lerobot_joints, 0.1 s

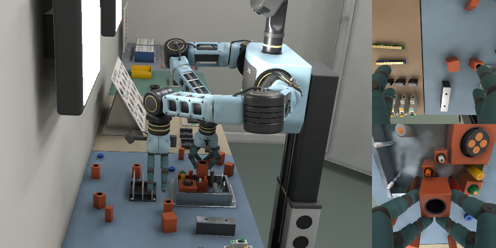R joints 91 11 -118 127 -103 77 -62, 240 -47 981, 1 -18 -98, 100 0 2, 33, tips 19 -23 130, 19 26 131, -19 10 128, -19 -9 128. L joints 119 71 -123 119 -85 80 -45, 410 295 1101, 0 0 -100, 0 -100 0, 112, tips 19 66 131, 19 -66 131, -19 -66 131, -19 66 131. Torso joints 842. Base. Camera 436 1490 1722, -8 -93 -36, -100 6 6
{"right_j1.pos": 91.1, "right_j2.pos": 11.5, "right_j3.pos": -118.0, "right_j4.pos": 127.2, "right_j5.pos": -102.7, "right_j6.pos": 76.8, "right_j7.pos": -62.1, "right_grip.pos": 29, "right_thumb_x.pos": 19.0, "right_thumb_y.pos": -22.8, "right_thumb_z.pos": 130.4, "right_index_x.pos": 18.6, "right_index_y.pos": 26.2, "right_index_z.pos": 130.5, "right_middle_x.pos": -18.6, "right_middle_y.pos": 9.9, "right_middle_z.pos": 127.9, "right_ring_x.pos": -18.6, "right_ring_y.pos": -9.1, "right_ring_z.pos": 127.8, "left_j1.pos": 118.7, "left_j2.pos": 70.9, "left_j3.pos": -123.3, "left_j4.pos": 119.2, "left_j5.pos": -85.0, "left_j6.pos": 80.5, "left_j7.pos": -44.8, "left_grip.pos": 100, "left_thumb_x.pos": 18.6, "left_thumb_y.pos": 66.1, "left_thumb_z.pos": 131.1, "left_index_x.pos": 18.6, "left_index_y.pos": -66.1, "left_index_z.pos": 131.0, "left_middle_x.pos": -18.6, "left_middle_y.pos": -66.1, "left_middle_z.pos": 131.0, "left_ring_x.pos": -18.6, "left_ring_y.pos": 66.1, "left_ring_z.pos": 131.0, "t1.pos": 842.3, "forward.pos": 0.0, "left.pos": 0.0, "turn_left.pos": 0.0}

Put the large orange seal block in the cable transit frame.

{"right_j1.pos": 90.4, "right_j2.pos": 11.1, "right_j3.pos": -118.7, "right_j4.pos": 126.5, "right_j5.pos": -103.7, "right_j6.pos": 76.3, "right_j7.pos": -62.0, "right_grip.pos": 16, "right_thumb_x.pos": 18.1, "right_thumb_y.pos": -6.5, "right_thumb_z.pos": 125.2, "right_index_x.pos": 18.6, "right_index_y.pos": -1.6, "right_index_z.pos": 118.8, "right_middle_x.pos": -18.6, "right_middle_y.pos": 11.5, "right_middle_z.pos": 128.6, "right_ring_x.pos": -18.6, "right_ring_y.pos": -11.2, "right_ring_z.pos": 128.8, "left_j1.pos": 118.7, "left_j2.pos": 70.9, "left_j3.pos": -123.3, "left_j4.pos": 119.3, "left_j5.pos": -85.0, "left_j6.pos": 80.5, "left_j7.pos": -44.8, "left_grip.pos": 100, "left_thumb_x.pos": 18.6, "left_thumb_y.pos": 66.1, "left_thumb_z.pos": 131.0, "left_index_x.pos": 18.6, "left_index_y.pos": -66.1, "left_index_z.pos": 131.0, "left_middle_x.pos": -18.6, "left_middle_y.pos": -66.1, "left_middle_z.pos": 131.0, "left_ring_x.pos": -18.6, "left_ring_y.pos": 66.1, "left_ring_z.pos": 131.0, "t1.pos": 842.3, "forward.pos": 0.0, "left.pos": 0.0, "turn_left.pos": 0.0}
